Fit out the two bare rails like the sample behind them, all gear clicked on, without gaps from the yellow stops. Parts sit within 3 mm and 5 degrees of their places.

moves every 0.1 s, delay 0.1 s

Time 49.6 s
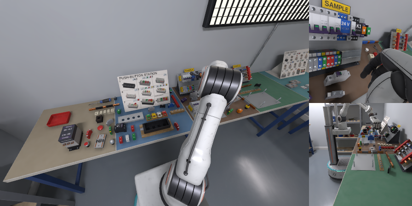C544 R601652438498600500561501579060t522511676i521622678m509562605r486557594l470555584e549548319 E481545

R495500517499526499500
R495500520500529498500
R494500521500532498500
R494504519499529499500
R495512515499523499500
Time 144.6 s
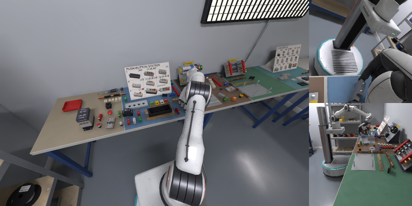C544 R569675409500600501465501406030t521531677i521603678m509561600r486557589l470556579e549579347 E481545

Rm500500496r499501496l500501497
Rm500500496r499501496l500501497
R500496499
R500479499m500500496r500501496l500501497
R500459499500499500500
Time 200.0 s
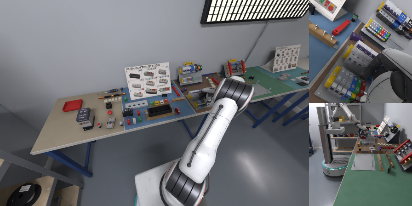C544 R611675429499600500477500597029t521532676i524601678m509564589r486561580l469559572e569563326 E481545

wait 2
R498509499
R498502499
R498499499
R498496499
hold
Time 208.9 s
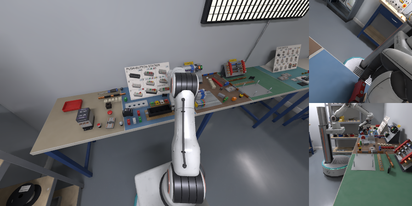C544 R549675404500600500536500407031t522530677i521602678m509561593r487557584l470557576e529564340 E481545

R504449500500495500500m500502498r499502498l500501498
R508448502500490500500
R515460505500480500500
R522479507499472499500m500501499r500502498l500501499
R525492508499468499500
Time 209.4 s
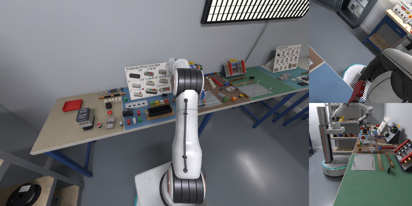C544 R553652406499600501552502414031t522530677i521602678m509563590r486559581l469559573e529555332 E481545

R525497509500468499500
R525499508500468499500
R525499508501468498500
R525499508501468499500
R525499508501468499500
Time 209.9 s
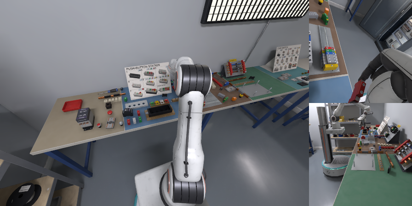C544 R567650411499600500591500460032t522530677i521602678m509564589r486561579l469560572e530547323 E481545

R525499508501468499500
R525499508502468499500
R525499508502468499500
R525499508501468499500
R525499508501468499500
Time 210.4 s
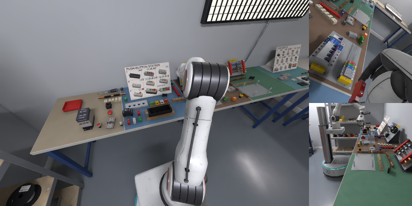C544 R580650416499600499598501519032t522530677i521602678m509564589r486561579l469560572e534541312 E481545

R524499508502469500500
R522499507502472500500
R520498506502476500500
R518498506502478500500
R515498505502481500500
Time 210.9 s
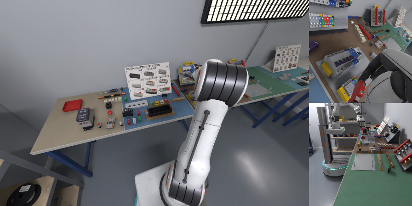C544 R593650420499600498573501568032t522530677i521602678m509564589r486561579l469560572e540539307 E481545

R513499504502483499500
R513499503501485500500
R513499503501485500500
R513499504501484500500
R513500504501484500500
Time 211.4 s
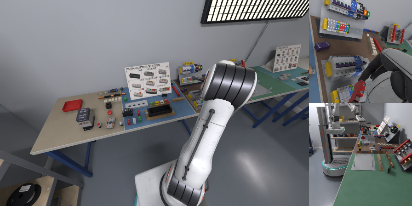C544 R600650423500600499547501588032t522530677i521602678m509564589r486561579l469560572e546541308 E481545

R513500504501484500500
R513499504501484500500
R515499505501481501500
R517500506501478501500
R519504506501476501500
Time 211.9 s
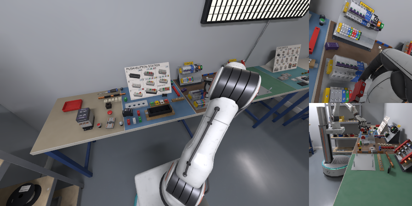C544 R607650426501600499516501599032t522530677i521602678m509564589r486561579l469560572e554546313 E481545

R521515507501474501500
R520526507501475501500
R512534504501485501500
R505531500501494500500
R500515498
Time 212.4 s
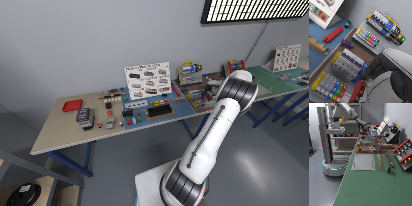C544 R617660430500600500474500597032t522530677i521602678m509564589r486561579l469560572e569561323 E481545

hold
R499499499500501500500
hold
hold
R495507499t500513498i502487498
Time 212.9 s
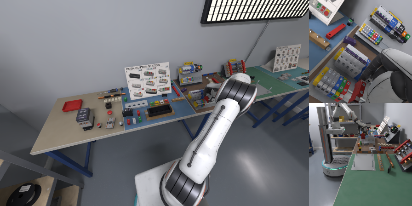C544 R617664430500600500474500596032t522530677i521602678m509564589r486561579l469560572e570562324 E481545

R491515499499501501500t501521495i503479495m500500501r500500501l501499501
R491519499t501525494i503476494
R494516499t502526494i503474494m499500500r499500500
R497511499500500500500m500500499l500501500
R498506499
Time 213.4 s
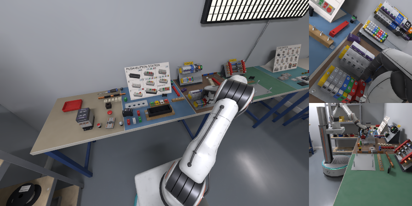C544 R614672429499600499474501597031t521531676i522602678m509564590r486561580l469559573e570564325 E481545

R498504498r500501499
R498504498
R498503499
hold
hold
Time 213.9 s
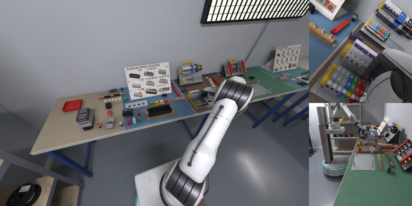C544 R613674429499600499475501597031t521531676i522602678m509564589r486561580l468560573e570565326 E481545

R499505499t504539489i505462488m500500501l501499500
R499509499t505550482i507451481
R499512499t505551482
R498514499t505552481i507451480m500500499
R499515499i508450480
hold
R498515499
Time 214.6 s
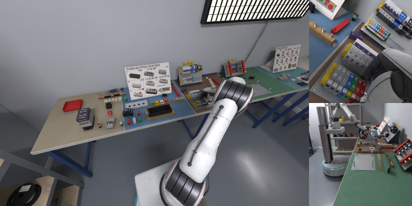C544 R614675430499600499475500597030t521531676i522601678m509564589r486561579l469559572e571565327 E481545

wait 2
R498509499
R499502499
R499499500
R499496500
hold
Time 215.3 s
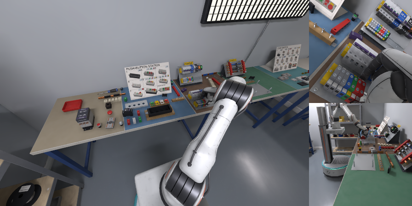C544 R613675429499600499475501597030t521531676i522601678m509564589r486561579l469559572e570565326 E481545

R499496499
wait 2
R499497500t502527493i502473493
R499498500t500501500i500500501
Rt500499500i500501500
Rt500499500i501502500
Rt500500499i500502499
R499498500t500499500i500503500
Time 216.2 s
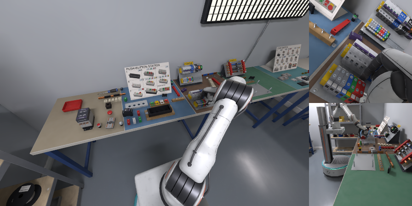C544 R613674430499600499474501597034t521528677i522603678m509564589r486561579l469559572e570565326 E481545

R499493500t500492500i500508500m500499506r500497504l501498504
R499487499t501486500i500513500m500499508r500496505l500498504
R499479498t501483500i500517500m500499508r500498509l501497505
R499472499t500490500i499516500m500500509r500499506l501499506
R500466499501500499500t500497500m500500508
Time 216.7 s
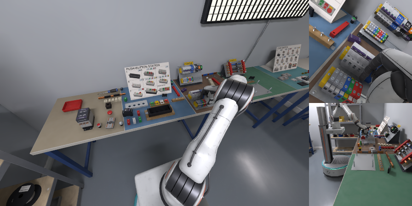C544 R613669430499600499475501597053t522515676i522616678m509562596r486557585l469557577e569563325 E481545

R499463499i499503500m499500506r500500503l500500504
R499467498i500497500m499500503r500500503
R499476498500500500500r500500503l501500503
R500487499r500500503l501500502
Ri500499500l501500502
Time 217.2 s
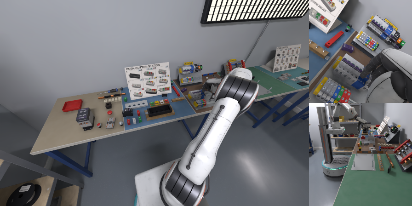C544 R613653430500600500475500597059t521511676i521622678m508562605r486557592l469556583e566557321 E481545

hold
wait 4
R499498499
hold
hold
hold
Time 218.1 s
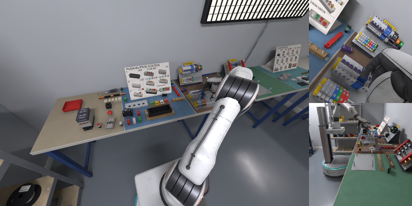C544 R613651430500600500475500597059t521511676i521621678m508562605r486557594l470556585e566557321 E481545

R499499499 B501497500
B502488500
B505476500
B507463500
B509454500
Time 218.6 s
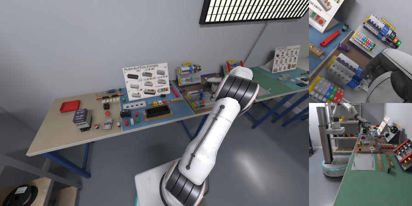C544 R614651430500600500475500597059t521511676i521621678m508562605r486557594l470556585e565557320 E481545

B511446500
B512442500
B512439500
B512441500
B512443500
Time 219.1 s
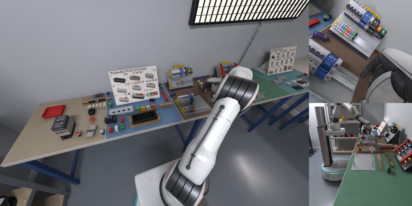C544 R613652430500600500475500597059t521511676i521621678m508562605r486557594l470556585e563557319 E481545

B510448500
B508458500
B507468500
B504479500
hold
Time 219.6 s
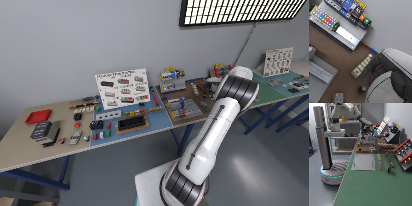C544 R613652430500600500475500597059t521511676i521621678m508562605r486557594l470556585e564557320 E481545

hold
hold
hold
hold
hold
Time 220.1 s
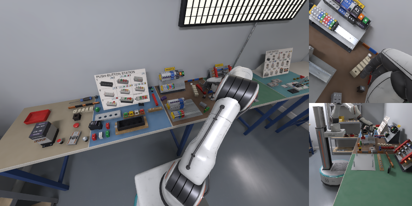C544 R613651430500600500475500597059t521511676i521621678m508562605r486557594l470556585e566557321 E481545

hold
hold
R481499494500497500500
R462500489500493500500
R447500486500491499500
R443500484500490500500
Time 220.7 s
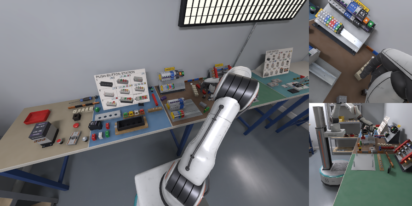C544 R605652428500600500470500595059t521511676i521621678m508562605r486557594l470556585e562553319 E481545

R441500483500489500500
R441500483499489501500
R440500484499489501500
R440501484499489501500
R441501483499489501500
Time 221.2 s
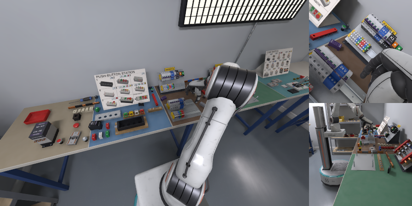C544 R574652420501600501452500588059t521511676i521621678m508562605r486557594l470556585e549543311 E481545

R441500483499489501500
R441500484500489501500
R441500484500489501500
R441501483499489501500
R442501484499490502500
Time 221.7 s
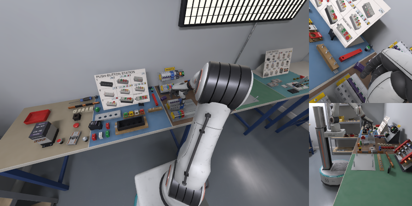C544 R541653411501600501435500576059t521511676i521621678m508562605r486557594l470556585e538537303 E481545

R441500484500490502500
R442500484500489501500
R440500484499489501500
R442500485499490501500
R441500484500489502500
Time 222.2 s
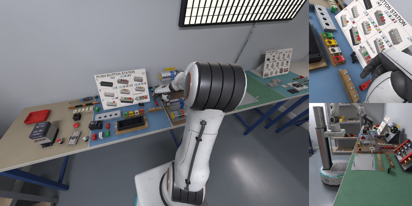C544 R509654402501600500421501561059t521511676i521621678m508562605r486557594l470556585e530535298 E481545

R441501483500489502500
R441501484500489501500
R442500485500490501500
R441500484500490502500
R441500484500489502500
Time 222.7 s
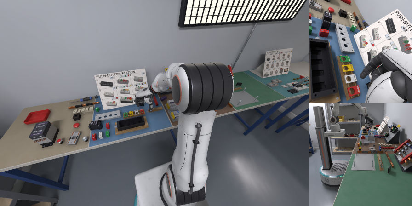C544 R477654394502600500410501544059t521511676i521621678m508562605r486557594l470556585e523534298 E481545

R442500484500489501500
R443500484500490501500
R441500484500490502500
R442500485500490502500
R442500484500489502500
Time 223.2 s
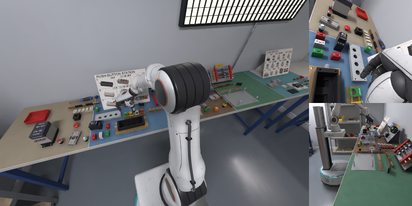C544 R445655385502600500403502525059t521511676i521621678m508562605r486557594l470556585e514537301 E481545

R441500484500489502500
R443500485500490502500
R443500484500490502500
R442500484500489502500
R443499485500489502500
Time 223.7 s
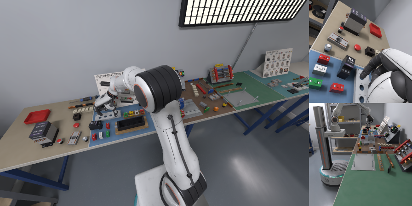C544 R413656377501600500400501505059t521511676i521621678m508562605r486557594l470556585e501543307 E481545

R450500487500491501500
R459499489500493502500
R477499493500496502500
hold
hold
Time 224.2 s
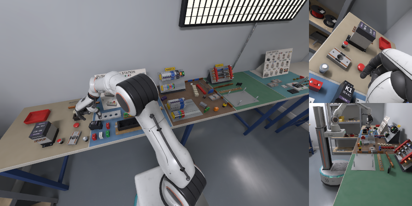C544 R389656370502600500401502489059t521511676i521621678m508562605r486557594l470556585e488551311 E481545

hold
hold
R501499500
R502499501
hold
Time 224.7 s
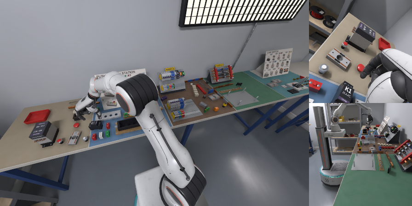C544 R389656371500600500401500489059t521511676i521621678m508562605r486557594l470556585e488551311 E481545

hold
hold
R503508493
R505519488
R505526490
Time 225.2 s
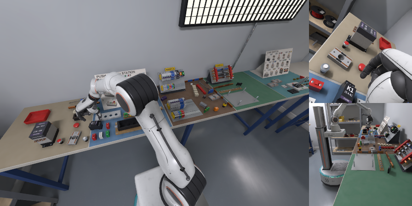C544 R389659369500600500401500489059t521511676i521621678m508562605r486557594l470556585e488551311 E481545

R503528494
R502525497
R501518498
R502509499
hold
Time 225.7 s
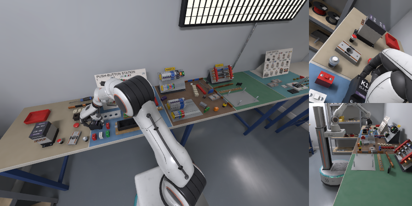C544 R390672367500600500401500489059t521511676i521621678m508562605r486557594l470556585e486553313 E481545

hold
hold
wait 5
Rt500505500i500495500
R501499499
Rt500505500i500495500
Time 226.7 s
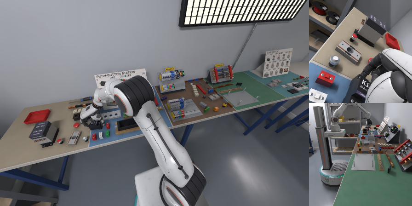C544 R390672367500600500401500489056t522514677i521619678m508562605r486557594l470556585e485553313 E481545

Rt500505500i500495500
Rt500501500i500499500
Rt500504500i500496500m500500499r500500499l500500499
Rt500509500i501492500m501500495r500500496l501500496
Rt500511499i501489499
Rm500500495r500500496l501501496
Rt501511499i501488499m500500496r500500496l501501496
Ri501489499m500500496r500500496
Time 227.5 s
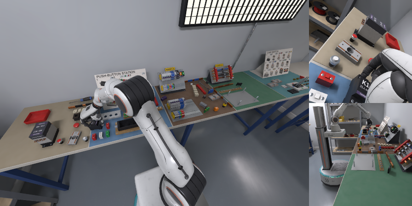C544 R390672367500600500401500489051t521517676i521615678m509562600r486557589l470556581e485553313 E481545

Rm500500496r500501496l500501497
Rm500500496r500501496l500501497
R501487499m500500496r500501496l500501497
R501468499m500500496r500501496l500501497
R501449499m500501496l500501497
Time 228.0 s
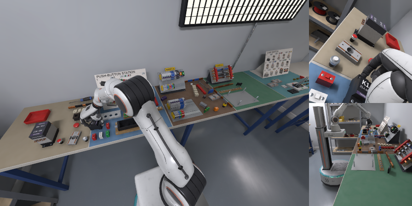C544 R391671366500600500401500489051t522517676i522615678m509562593r486558583l470558575e486553312 E481545

R502440499r499502498l500501498
R511443502500502500500
R526452508500505500500
R543468514499508500500m500501499r500502499
R554486518499511499500
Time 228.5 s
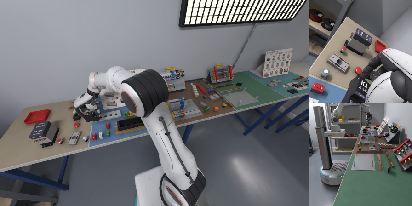C544 R396643368499600501400500493051t522517676i522615678m509563589r486560580l469559573e496543305 E481545

R559497520499513499500
R562499520500513499500
R563499520500513499500
R561499519500513499500
R560500519500513499500
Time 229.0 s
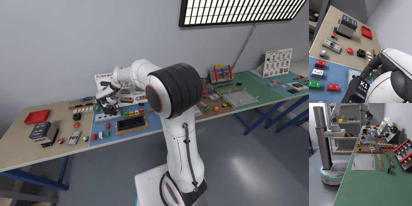C544 R427640379499600501401499517052t522517676i522615678m509564589r486561580l469559572e511536297 E481545

R561500520500513498500
R562499520500513498500
R562499520500513499500
R562499520500513499500
R561500520500513498500
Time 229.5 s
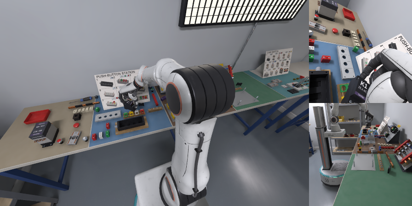C544 R459639390498600500409498541052t522517676i522615678m509564589r486561580l469559572e521533291 E481545

R560499520500513498500
R561499520500513498500
R561500520500513498500
R562500520500513498500
R560500520500513499500
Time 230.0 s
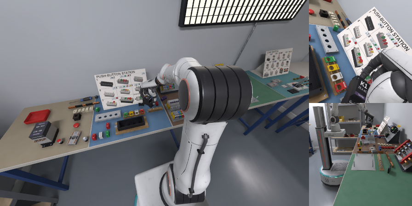C544 R492639401499600500422499562052t522517676i522615678m509564589r486561580l469559572e527532290 E481545

R561499520500513499500
R562499520501513499500
R561499520501513498500
R561499520500513498500
R560499520500513499500
